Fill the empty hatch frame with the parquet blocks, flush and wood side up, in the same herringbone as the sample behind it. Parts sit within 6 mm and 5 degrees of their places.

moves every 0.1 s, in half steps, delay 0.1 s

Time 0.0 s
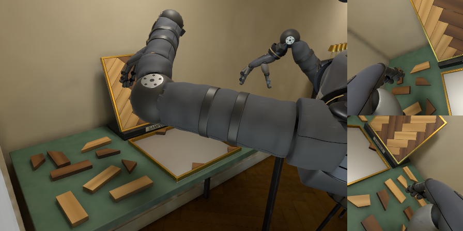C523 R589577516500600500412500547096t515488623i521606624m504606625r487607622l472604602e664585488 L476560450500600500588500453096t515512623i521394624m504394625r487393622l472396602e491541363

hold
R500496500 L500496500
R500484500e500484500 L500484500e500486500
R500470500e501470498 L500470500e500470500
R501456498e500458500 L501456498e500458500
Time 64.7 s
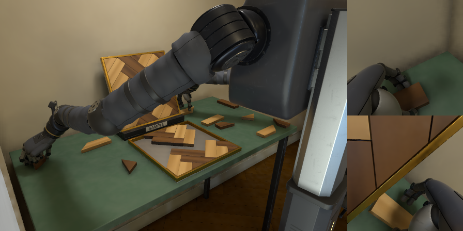C523 R517626572514598510441500581051t515514624i524579625m506580625r490540566l479539560e601569520 L375631451480594528582500558040t515480624i524426625m506426625r490459563l479461557e458565395

L499476499t500486498l500500498
L501464501r500500497l500500498
L517458499
L541458497r500499497l500499498
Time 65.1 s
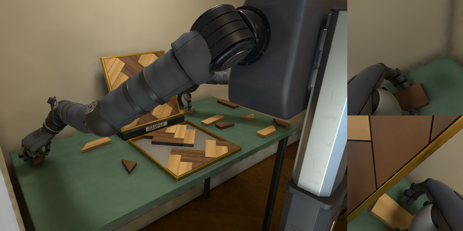C523 R517626572514598510441500581051t515514624i524579625m506580625r490540566l479539560e601569520 L375626451480594527582500558039t515481624i523426625m506427625r490459560l479460554e457564393

L576462494500498500500e503510435
L610468493e510514427
L629482493500498500500r500499498l500499499e517520434
L631496493e522524450
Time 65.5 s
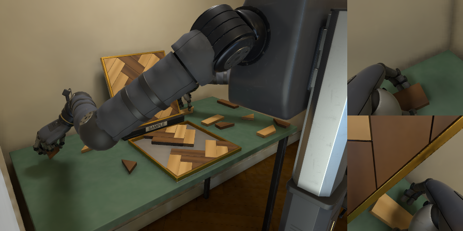C523 R517626572514598510441500581051t515514624i524579625m506580625r490540566l479539560e601569520 L393619450480594527581500559039t515481624i523426625m506427625r490459557l478459552e458566380

L631512493501498499500e528528463
L623522494501496499500e530528473
L595528495
L559526498
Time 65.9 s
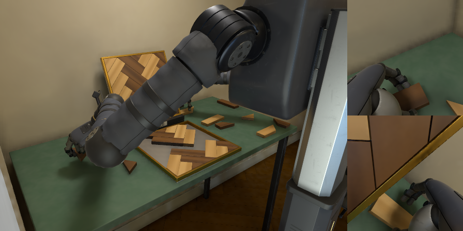C523 R517626572514598510441500581051t515514624i524579625m506580625r490540566l479539560e601569520 L420621448479594528580500560039t515481624i523426625m506427625r490458556l478459551e463572371

L528516499
hold
hold
hold
L499508501
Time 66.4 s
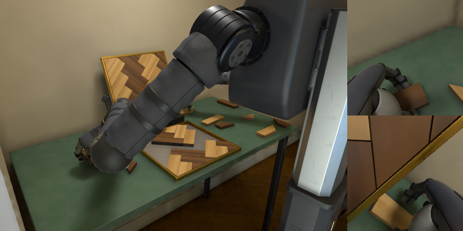C523 R517626572514598510441500581051t515514624i524579625m506580625r490540566l479539560e601569520 L425624448479594528580500561039t515481624i523426625m506427625r490458556l478459551e466574370

L499518501
L500530500
L500538500t501489498i500505499m500505499r500499500
L499530499t500496500i500502500m500502500r500499500
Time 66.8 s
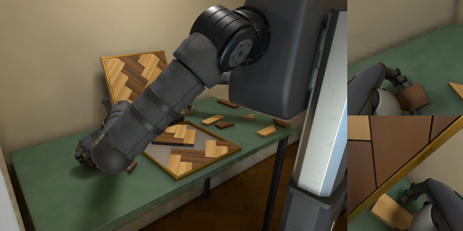C523 R517626572514598510441500581051t515514624i524579625m506580625r490540566l479539560e601569520 L425626448479594528580500561039t515481624i523426625m506427625r490458556l478459551e467575371

Lt500501500i500499500m500499500r500501500
L500502500t500502500i500498500m500498500r500501500
Lt500503500i500497500m500497500
L500496500t500504500i500496500m500496500
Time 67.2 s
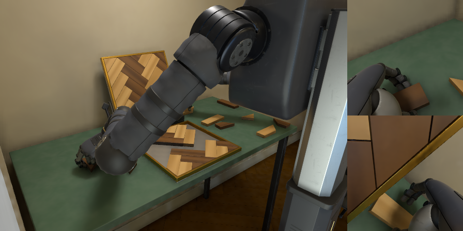C523 R517626572514598510441500581051t515514624i524579625m506580625r490540566l479539560e601569520 L425631448479594528580500561044t515483625i524425625m507425625r490458556l478459551e468576371

L500488500m500494500r500500503l500501501
L500472500m500496500r500501504l501502506
L500462500500502500500i500499500m500499500r500501507
L497458500499510499500i500499500l500500502
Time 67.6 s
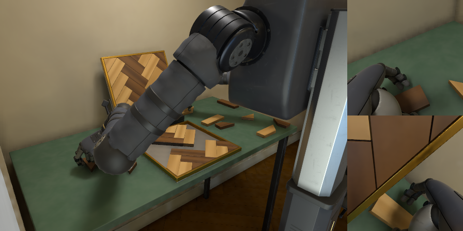C523 R517626572514598510441500581051t515514624i524579625m506580625r490540566l479539560e601569520 L425629448479594528580500560051t515486625i524421625m507420625r490459559l478460553e467576371

L494458503497520500500r500501504l500500502e477472481
L492460509496540499500r500500502
L488466513494558497500t500499500r500500502l501501503
L485478513493566496500l500500502
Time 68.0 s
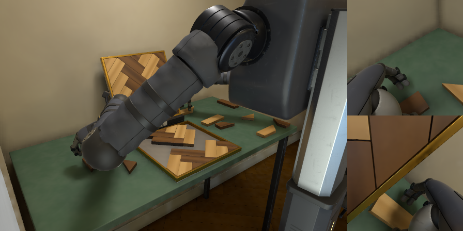C523 R517626572514598510441500581051t515514624i524579625m506580625r490540566l479539560e601569520 L424619449486595529591500542052t515487625i524420625m507420625r490460565l478461558e463570367

L485492513494566497500l500500501
L486498515493566499500
L485498516493568502500
L485498516493568502500e478456482
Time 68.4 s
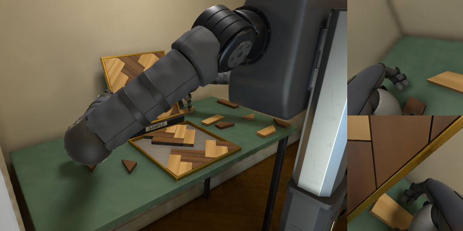C523 R517626572514598510441500581051t515514624i524579625m506580625r490540566l479539560e601569520 L421617452502597526600500494051t515486625i524420625m507420625r490460566l478461559e458562359

L486500515493566502500
L488500516493566502500
L488500516494568503500
L488500516494568503500
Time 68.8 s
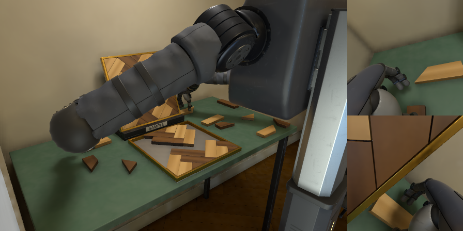C523 R517626572514598510441500581051t515514624i524579625m506580625r490540566l479539560e601569520 L419617455511598517585499447051t515486625i524420625m507420625r490460566l478461559e454554357

L488500513495566506500
L493498507496566507500
L503498500497568506500
L510500493497568506500
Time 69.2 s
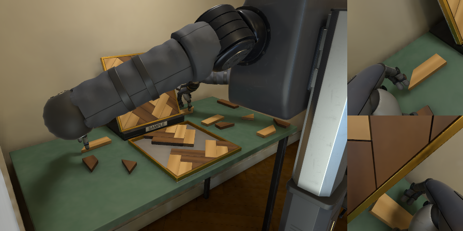C523 R517626572514598510441500581051t515514624i524579625m506580625r490540566l479539560e601569520 L417617457514599509555500416051t515486625i524420625m507420625r490460566l478461559e451549360

L514500488499568507500
L515498487499568507500
L515500487500568508500
L512500487500568508500
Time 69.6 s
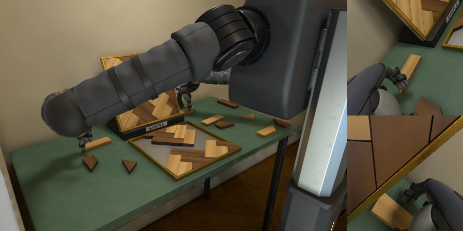C523 R517626572514598510441500581051t515514624i524579625m506580625r490540566l479539560e601569520 L420617455511599500503500400051t515486625i524420625m507420625r490460566l478461559e450549363

L512502487502568507500
L514506485502568507500
L514514485502568507500
L512526484505568507500
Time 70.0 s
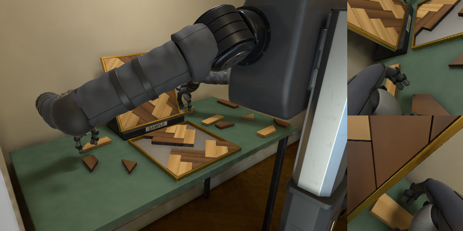C523 R517626572514598510441500581051t515514624i524579625m506580625r490540566l479539560e601569520 L422618451504600498454500411051t515486625i524420625m507420625r490460566l478461559e450551369

L512536487505564507500
L509536490502548504500
L505528494501530501500e501504531
L501514496501514501500
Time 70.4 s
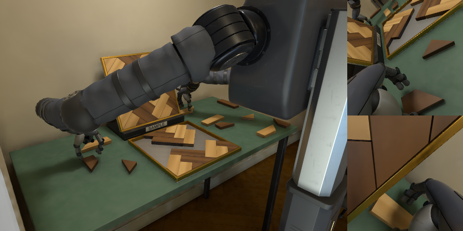C523 R517626572514598510441500581051t515514624i524579625m506580625r490540566l479539560e601569520 L424625449500600500423500436051t515486625i524420625m507420625r490460566l478461559e450554378

hold
hold
hold
R501500501497500503500
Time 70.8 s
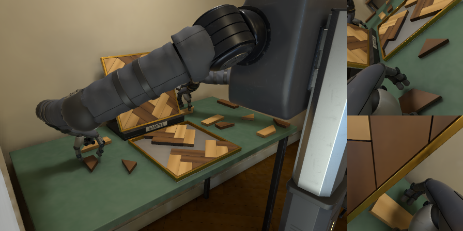C523 R517626572514598510441500581051t515514624i524579625m506580625r490540566l479539560e601569520 L424626449500600500421500439051t515486625i524420625m507420625r490460566l478461559e450554380

R501500501495500506500
R504498504491500513500
R506498503485500519500
R506500503488500516500
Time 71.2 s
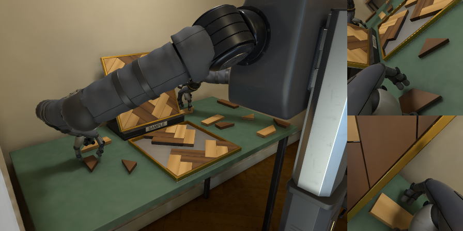C523 R517626572507600505441500581051t515514624i524579625m506580625r490540566l479539560e602569521 L424626449500600500421500439051t515486625i524420625m507420625r490460566l478461559e450554380

R503500503493500510500
R500500500497500506500
L500502500
hold
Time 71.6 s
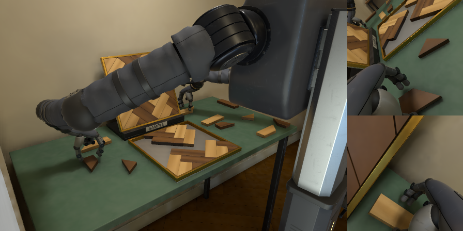C523 R518626572500600500441500581051t515514624i524579625m506580625r490540566l479539560e606569520 L424626449500600500421500439051t515486625i524420625m507420625r490460566l478461559e450554380

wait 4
R501500501
hold
hold
hold
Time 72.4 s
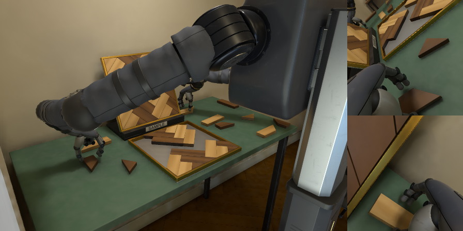C523 R518626573500600500441500581051t515514624i524579625m506580625r490540566l479539560e606570520 L424626449500600500421500439051t515486625i524420625m507420625r490460566l478461559e450554380

R500510500
R500522500t500504500i500496500m500496500
R500526500t500512500i500488500m500488500
R499522499t500512500i500488500m500488500
Rt500502500i500499500m500500499
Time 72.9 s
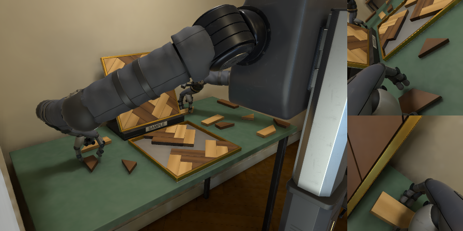C523 R518630573500600500441500581042t515518624i524575626m506575626r490540566l479539560e605570520 L424626449500600500421500439051t515486625i524420625m507420625r490460566l478461559e450554380

Rt501509498i499499499m500500498r500500498l500501498
R503506500t502514497i499496499m500497498r500500497l501500497
R501502501t502514497i499494499m500495499r500500497l501500497
R501496501t501515498i499492499m500493499r500500497l501500497
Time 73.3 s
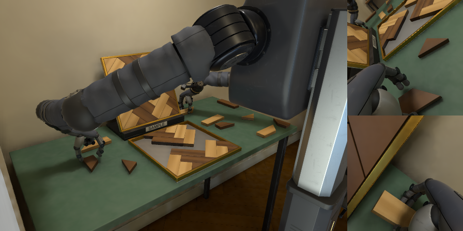C523 R518631573500600500441500581040t515519624i524574626m507575625r490540564l479539558e605571519 L424626449500600500421500439051t515486625i524420625m507420625r490460566l478461559e450554380

R500490500r500500497
R500476500i499491498m499492498r500500497l500500498
R501464499t501514497r500500497l500500498
R511458485499504501500e523488510
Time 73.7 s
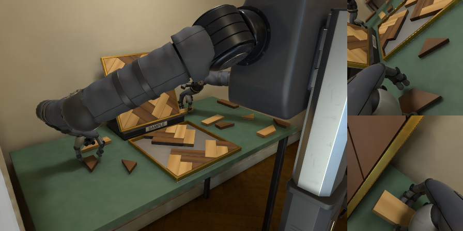C523 R518629573500600500441500581039t515520625i523574626m507574625r490540561l479539555e605570520 L424626449500600500421500439051t515486625i524420625m507420625r490460566l478461559e450554380

R524458468499508501500t501515497i500492499m500494499r500501497l500501498
R547458437499514499500
R567462410499520499500
R578476395500524500500r500501499l500501499
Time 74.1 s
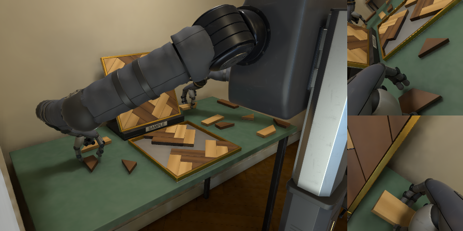C523 R523620566500600500446500584039t515519625i524574626m506574625r490541557l479540552e614569520 L424626449500600500421500439051t515486625i524420625m507420625r490460566l478461559e450554380

R579492393500524500500e575510471
R576500394499524499500e568508470
R575502395499524499500r499501499l500501499e561508466
R578500395499524499500e557508462
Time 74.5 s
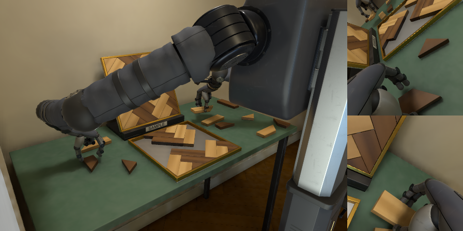C523 R537617546499600500459499591039t515519625i524574626m506574625r490541557l478541552e630571514 L424626449500600500421500439051t515486625i524420625m507420625r490460566l478461559e450554380

R579504393499524499500e554510460
R578516395499524499500e548512454
R572530398499522499500e545514449
R555534423500518497500e532514456
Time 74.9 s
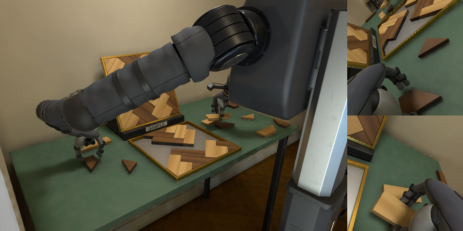C523 R555618521499600500478500598039t515519625i524574626m506574625r490542556l478542551e642573505 L424626449500600500421500439051t515486625i524420625m507420625r490460566l478461559e450554380

R535530450500512497500
R516516477
hold
hold
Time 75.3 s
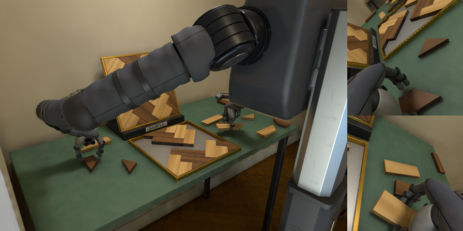C523 R564624509500600500487500599039t515519625i524574626m506574625r490542556l478542551e647575498 L424626449500600500421500439051t515486625i524420625m507420625r490460566l478461559e450554380

hold
hold
R499506501 L516482506500498500500
R499516501 L535464516500494500500
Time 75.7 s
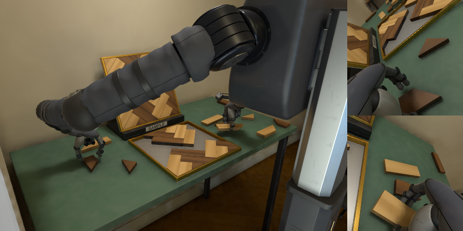C523 R564624509500600500487500599039t515519625i524574626m506574625r490542556l478542551e647576498 L424626449500600500421500439051t515486625i524420625m507420625r490460566l478461559e450554380

R500530500 L568456530500486500500
R501538499t502511498i499494499m500495499r500501500 L598460541500478500500
R503528500t500504500i500498500m500498500 L612474546500476500500e503496465
R501512501t500499500i500501500m500501500r500499500 L612490549501476499500e503502481
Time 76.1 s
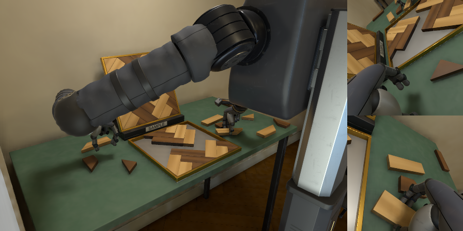C523 R563629509501600500487500599040t515519625i524574626m506574625r490542556l478542551e647577497 L437618454499600500427499432051t515486625i524420625m507420625r490460566l478461559e450553372

Rt500498500i500502500m500502500r500499500 L614498551501476499500
Rt500497500i500503500m500504500 L612500549501476499500
R500494500t500496500i500504500m500504500 L612500549501476499500
R500486500i500504500m500504500r500499502l500498504 L612500549501474499500
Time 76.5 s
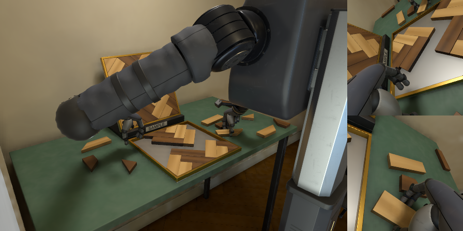C523 R564631509501600500487500599046t515516625i524577626m507577626r490542556l478542551e647577497 L464617466499600500442499419051t515486625i524420625m507420625r490460566l478461559e451554370

R500474500m500502500r500499506l500499503 L612498549500474500500
R503464500l501498505 L612498549500476500500
R517460505l501500503 L612500549500476500500
R536458514r500500502l500500503e536456525 L611500548501474499500
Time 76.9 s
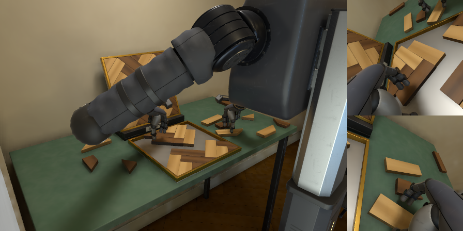C523 R564625509500600500487500599051t515514625i524580626m507580626r490541561l478540555e647576497 L489617477499600500457500410051t515486625i524420625m507420625r490460566l478461559e454562378

R572462525r500500502l500500502e569414534 L612500549501474499500
R602468537500502500500r500500502e592368542 L612500549500476500500
R618482541499510501500r500500502l501500501 L612498549500476500500
R618494543500520500500r500500502l501500501 L611498548500474500500
